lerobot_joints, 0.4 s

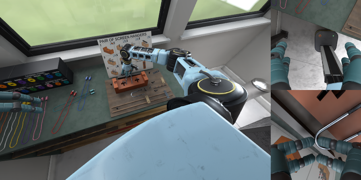R joints 61 44 -73 73 71 -78 -89, 554 -290 56, 5 2 -100, -44 90 0, 4, tips 19 -9 109, 19 10 109, -19 8 108, -19 -9 108. L joints 134 58 -105 121 -59 98 -28, 361 199 379, 0 0 -100, 0 -100 0, 112, tips 19 66 131, 19 -66 131, -19 -66 131, -19 66 131. Torso joints 745. Base. Head -36 58. Camera 109 -41 630, 42 -31 -85, -59 -81 0
{"right_j1.pos": 60.9, "right_j2.pos": 44.0, "right_j3.pos": -72.6, "right_j4.pos": 72.9, "right_j5.pos": 70.9, "right_j6.pos": -77.7, "right_j7.pos": -88.5, "right_grip.pos": 3, "right_thumb_x.pos": 18.6, "right_thumb_y.pos": -9.4, "right_thumb_z.pos": 108.7, "right_index_x.pos": 18.6, "right_index_y.pos": 10.5, "right_index_z.pos": 109.2, "right_middle_x.pos": -18.6, "right_middle_y.pos": 8.1, "right_middle_z.pos": 107.9, "right_ring_x.pos": -18.6, "right_ring_y.pos": -9.0, "right_ring_z.pos": 107.8, "left_j1.pos": 133.9, "left_j2.pos": 57.7, "left_j3.pos": -105.0, "left_j4.pos": 121.1, "left_j5.pos": -58.8, "left_j6.pos": 97.7, "left_j7.pos": -27.6, "left_grip.pos": 100, "left_thumb_x.pos": 18.5, "left_thumb_y.pos": 66.1, "left_thumb_z.pos": 131.0, "left_index_x.pos": 18.6, "left_index_y.pos": -66.1, "left_index_z.pos": 131.1, "left_middle_x.pos": -18.6, "left_middle_y.pos": -66.1, "left_middle_z.pos": 131.1, "left_ring_x.pos": -18.6, "left_ring_y.pos": 66.1, "left_ring_z.pos": 131.0, "t1.pos": 744.8, "forward.pos": 0.0, "left.pos": 0.0, "turn_left.pos": 0.0, "pan.pos": -36.2, "tilt.pos": 58.4}

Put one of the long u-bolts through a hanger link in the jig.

{"right_j1.pos": 60.9, "right_j2.pos": 44.0, "right_j3.pos": -72.5, "right_j4.pos": 72.9, "right_j5.pos": 70.9, "right_j6.pos": -77.7, "right_j7.pos": -88.5, "right_grip.pos": 11, "right_thumb_x.pos": 18.6, "right_thumb_y.pos": -14.3, "right_thumb_z.pos": 108.6, "right_index_x.pos": 18.6, "right_index_y.pos": 14.5, "right_index_z.pos": 109.2, "right_middle_x.pos": -18.6, "right_middle_y.pos": 14.2, "right_middle_z.pos": 109.0, "right_ring_x.pos": -18.6, "right_ring_y.pos": -13.2, "right_ring_z.pos": 108.4, "left_j1.pos": 133.9, "left_j2.pos": 57.7, "left_j3.pos": -105.0, "left_j4.pos": 121.1, "left_j5.pos": -58.8, "left_j6.pos": 97.7, "left_j7.pos": -27.6, "left_grip.pos": 100, "left_thumb_x.pos": 18.5, "left_thumb_y.pos": 66.1, "left_thumb_z.pos": 131.0, "left_index_x.pos": 18.6, "left_index_y.pos": -66.1, "left_index_z.pos": 131.1, "left_middle_x.pos": -18.6, "left_middle_y.pos": -66.1, "left_middle_z.pos": 131.1, "left_ring_x.pos": -18.6, "left_ring_y.pos": 66.1, "left_ring_z.pos": 131.0, "t1.pos": 744.8, "forward.pos": 0.0, "left.pos": 0.0, "turn_left.pos": 0.0, "pan.pos": -36.2, "tilt.pos": 58.4}
